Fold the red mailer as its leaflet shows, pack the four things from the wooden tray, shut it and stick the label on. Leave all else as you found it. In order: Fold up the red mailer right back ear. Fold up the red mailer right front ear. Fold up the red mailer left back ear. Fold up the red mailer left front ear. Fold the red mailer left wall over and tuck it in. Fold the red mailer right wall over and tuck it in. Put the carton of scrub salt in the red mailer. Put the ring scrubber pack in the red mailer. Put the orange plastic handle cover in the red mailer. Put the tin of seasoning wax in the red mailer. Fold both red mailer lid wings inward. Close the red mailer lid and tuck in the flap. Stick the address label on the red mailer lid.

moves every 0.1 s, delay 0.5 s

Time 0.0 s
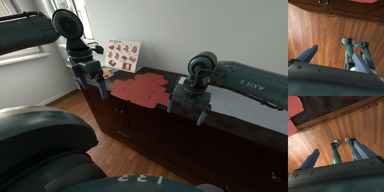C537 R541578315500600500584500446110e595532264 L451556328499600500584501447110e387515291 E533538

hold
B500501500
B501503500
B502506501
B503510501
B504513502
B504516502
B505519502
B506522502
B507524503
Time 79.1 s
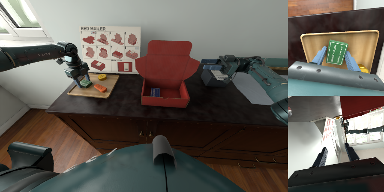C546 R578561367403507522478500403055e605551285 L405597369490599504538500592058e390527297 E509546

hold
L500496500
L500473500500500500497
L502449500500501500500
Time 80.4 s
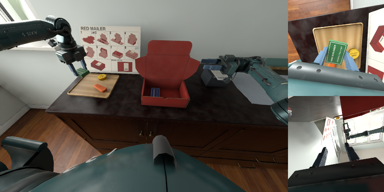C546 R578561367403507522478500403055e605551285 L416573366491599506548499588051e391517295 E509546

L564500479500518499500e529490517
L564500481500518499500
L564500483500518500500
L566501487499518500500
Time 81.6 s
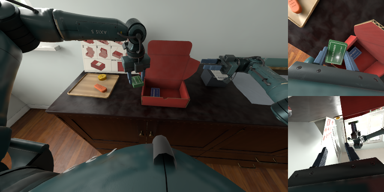C546 R578561367403507522478500403055e605551285 L497574347497599510596500529051e433510314 E509546

L532530500500509499500
L513525502
L504510501501501500500
hold
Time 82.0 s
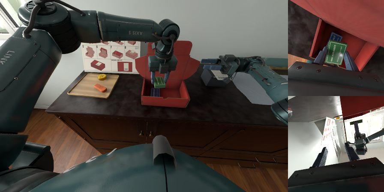C546 R578561367403507522478500403055e605551285 L522574346499599510600500505051e452513316 E509546

hold
L499500501500500499500
hold
L500505501
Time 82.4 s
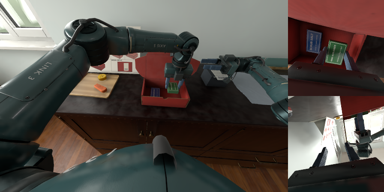C546 R578561367403507522478500403055e605551285 L537583345501600510600500490051e467520315 E509546

L500516500
L500525500
L500528499
L501523500
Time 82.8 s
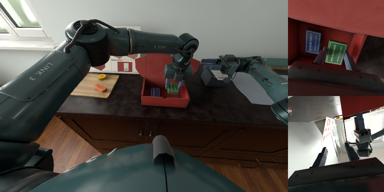C546 R578561367403507522478500403055e605551285 L537584345502599510599499490051e466520315 E509546

L500517500
L500509500500500500516
hold
hold
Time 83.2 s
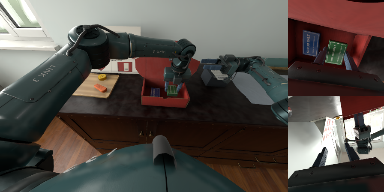C546 R578561367403507522478500403055e605551285 L537591346502599510599499490051e467525316 E509546

L500500500
L500486500500500500497
L500461500
L494446500500499500500e493468496
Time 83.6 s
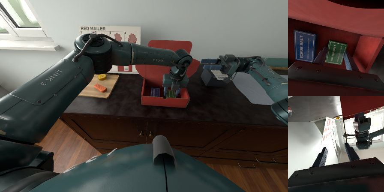C546 R578561367403507522478500403055e605551285 L538597345502599510599499490061e467527316 E509546

L484449500500496500497e484468497
L468465501500491501500
L451482503500486500497
L439493503500483500500
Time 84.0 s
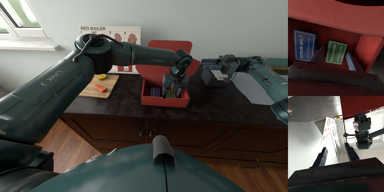C546 R578561367403507522478500403055e605551285 L538593345502599510599499490064e467524315 E509546

L434498502500481500497
L434499502499481501500
L433500503499480501500
L433499503500480500500e445497487
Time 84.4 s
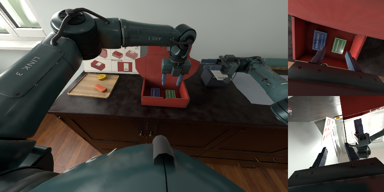C546 R578561367403507522478500403055e605551285 L529575346500599511600500498059e455513316 E509546

L433500504500481500500e447497483
L435500507500480500500e452500481
L436501511499479501500e457504481
L436501515499479501500e462506481
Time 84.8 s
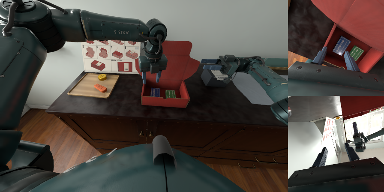C546 R578561367403507522478500403055e605551285 L502574347498599510597499524055e430511314 E509546

L436501517500479500500e466506481
L437501518500479500500
L437502519500479501500
L446511516500482501500
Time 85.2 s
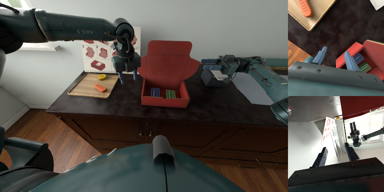C546 R578561367403507522478500403055e605551285 L474574349496599510586499551055e410511307 E509546

L463528511500487500500
L480531506500493500500
L492519503500497501500
hold
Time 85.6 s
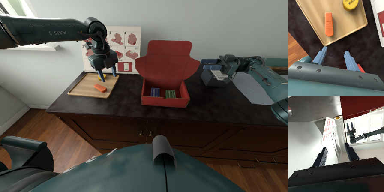C546 R578561367403507522478500403055e605551285 L448574356493600507567499575055e397514299 E509546

hold
hold
L500518499500502500500
L500535498500504500500
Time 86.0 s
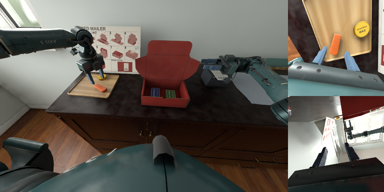C546 R578561367403507522478500403055e605551285 L434584360492600506553500585055e393519298 E509546

L499535498e500510503
L500521500500501499497e501504502
L501508500
L500503500
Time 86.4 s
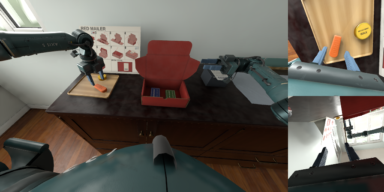C546 R578561367403507522478500403055e605551285 L434584360491599506553500585055e393520298 E509546

L499500500501500500497
hold
L500499500500500500497
hold
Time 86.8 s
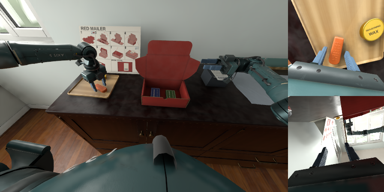C546 R578561367403507522478500403055e605551285 L434596359492600506556500583052e393523299 E509546

L501500500500500500497
hold
L500500500500500500497
hold
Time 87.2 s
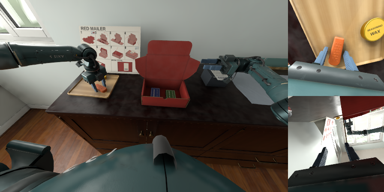C546 R578561367403507522478500403055e605551285 L433597359492599507556499583047e393523299 E509546

L500500500500500500497
hold
L500500500500500500497
hold
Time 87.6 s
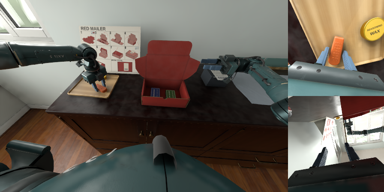C546 R578561367403507522478500403055e605551285 L434597359492599506556499583041e393523299 E509546

L500500500500500500497
hold
hold
L500496500500500500497
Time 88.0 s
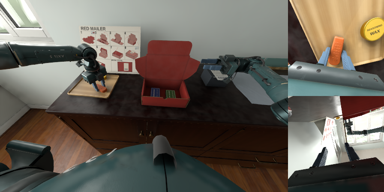C546 R578561367403507522478500403055e605551285 L434597359492599506556499583035e393523299 E509546

L500475500
L501453500
L506445498500502500500
L514453496500505501500
L531471492500510501500e512484505
L548487487500515500500e519486511
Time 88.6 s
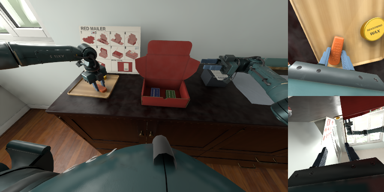C546 R578561367403507522478500403055e605551285 L434595359492599506556499583034e393522298 E509546

L557497483499518500500
L559500483500519500500
L560501484500519500500
L560501485500519500500
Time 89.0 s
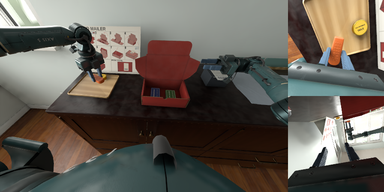C546 R578561367403507522478500403055e605551285 L438575358492599507560499580034e395515298 E509546

L561501488499521500500e539493518
L561501492500524500500
L562501497500526499500
L562502499500527499500
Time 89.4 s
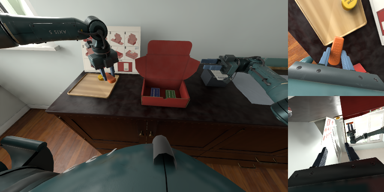C546 R578561367403507522478500403055e605551285 L461573352494599509578499562034e405512305 E509546

L562502501500528499500
L560504500500527500500e550506509
L545518500500520500500e539511507
L528531500500512500500e525517506
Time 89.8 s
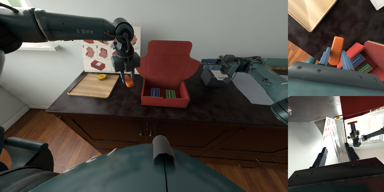C546 R578561367403507522478500403055e605551285 L486574348496599510594500534034e423510312 E509546

L511526501500505499500e509514504
hold
hold
hold
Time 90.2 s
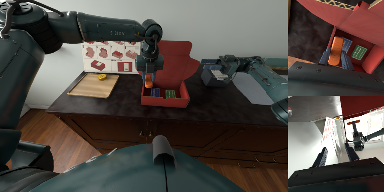C546 R578561367403507522478500403055e605551285 L512575347500600510600500496034e443514316 E509546

L499512500
L499524500
L499524500
L500515500500500500516
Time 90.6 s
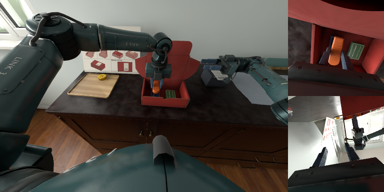C546 R578561367403507522478500403055e605551285 L516584348502600510599499489034e445517317 E509546

hold
L500502500
hold
L500496500500500500527
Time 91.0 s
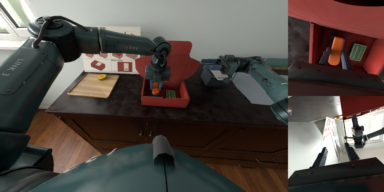C546 R578561367403507522478500403055e605551285 L516590348502600510599499489034e446521318 E509546

L499476500
L496456500
L483454500501499500500
L468468499500498500500
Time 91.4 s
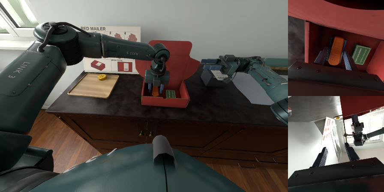C546 R578561367403507522478500403055e605551285 L516592348502600510599500489050e446521318 E509546

L452483500500497500500e457489492
L443493500500496500500e449493489
L438498501500496500500e446497485
L438499503500496500500
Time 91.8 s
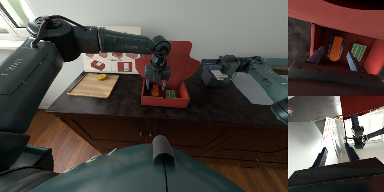C546 R578561367403507522478500403055e605551285 L515580348502599510599499489077e442515317 E509546

L441500510
L445499519499498501500
L449501529
L452501537
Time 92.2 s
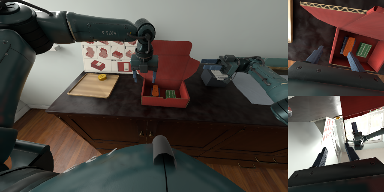C546 R578561367403507522478500403055e605551285 L495574347502599511600499494077e422512312 E509546

L453501540e490506496
L453501541501500500500e494505498
L453501541e498506501
L452501541e503508505
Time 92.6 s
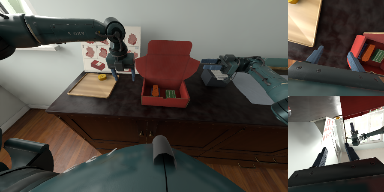C546 R578561367403507522478500403055e605551285 L471573353501599510600499498077e406515306 E509546

L453501541e508509508
L456504539e514508511
L468519530
L480532518
